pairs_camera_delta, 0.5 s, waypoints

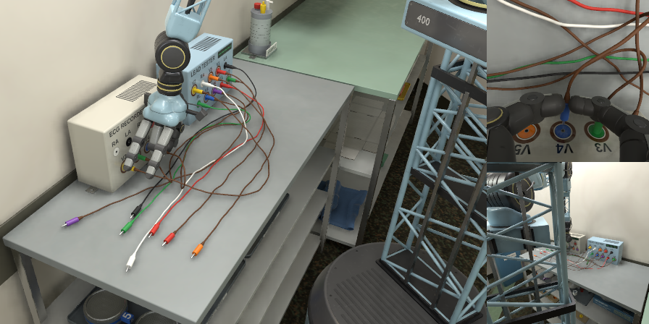R -206 -24 1312, -14 85 51, -36 44 -82, 3, tips 0 -16 158, 30 126 156, 0 11 160, -30 126 155. Base. Camera 790, 4 -82 -57

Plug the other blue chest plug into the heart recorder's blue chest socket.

position x=-20 y=-8 z=+6 rotation rx=+0.1 ry=-0.4 rz=+1.5 grip=-3 thumb thumb_x=+0 thumb_y=+10 thumb_z=-6 index index_x=+0 index_y=+0 index_z=+0 middle middle_x=+0 middle_y=-16 middle_z=-10 ring ring_x=+0 ring_y=+0 ring_z=+1 | base forward=+0 left=+0 turn_left=+0.0
